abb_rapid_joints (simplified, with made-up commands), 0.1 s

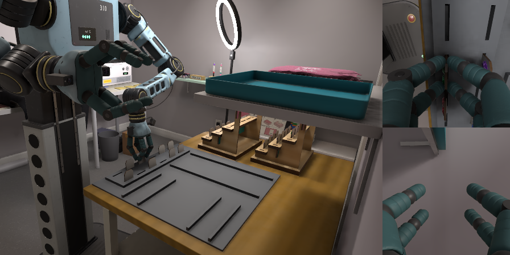R joints 53 96 -80 119 -64 -30 147, 552 -390 403, 99 14 -1, 1 0 100, 48, tips 18 -32 131, 19 32 131, -19 32 131, -19 -32 131. L joints 38 30 -97 113 -152 79 82, 262 47 43, 12 -2 -99, 98 -18 12, 0, tips 19 8 131, 19 -8 132, -19 -9 131, -19 8 131. Torso joints 806. Base. Camera 785 -735 470, -36 88 -31, 92 40 5
T_ROB_R: MoveAbsJ [53.5,95.8,-80.4,118.6,-63.7,-29.9,147.5], v10, fine, tool0;
T_ROB_R: g_MoveTo 47.8;
T_ROB_R: Set_thumb [18.5,-32.1,131.2];
T_ROB_R: Set_index [18.6,32.0,131.0];
T_ROB_R: Set_middle [-18.6,32.0,130.7];
T_ROB_R: Set_ring [-18.6,-31.5,130.9];
T_ROB_L: MoveAbsJ [38.0,30.2,-97.0,113.0,-152.3,79.4,81.6], v10, fine, tool0;
T_ROB_L: g_MoveTo 0.2;
T_ROB_L: Set_thumb [18.9,8.1,131.3];
T_ROB_L: Set_index [18.6,-8.3,131.9];
T_ROB_L: Set_middle [-18.6,-9.1,131.4];
T_ROB_L: Set_ring [-18.6,8.0,131.5];
Set_torso [806.2];
Set_base [0.0,0.0,0.0];

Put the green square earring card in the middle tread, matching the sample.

T_ROB_R: g_MoveTo 48.0;
T_ROB_R: Set_thumb [18.5,-32.3,131.3];
T_ROB_R: Set_index [18.6,31.9,131.0];
T_ROB_R: Set_middle [-18.6,32.7,130.7];
T_ROB_R: Set_ring [-18.6,-31.6,131.0];
T_ROB_L: MoveAbsJ [39.1,31.3,-96.1,117.0,-151.1,82.3,82.0], v200, fine, tool0;
T_ROB_L: g_MoveTo 0.0;
T_ROB_L: Set_thumb [18.9,-0.9,126.3];
T_ROB_L: Set_index [18.6,6.7,123.9];
T_ROB_L: Set_middle [-18.6,4.9,124.4];
T_ROB_L: Set_ring [-18.6,-6.0,124.5];
Set_base [0.1,0.0,0.0];
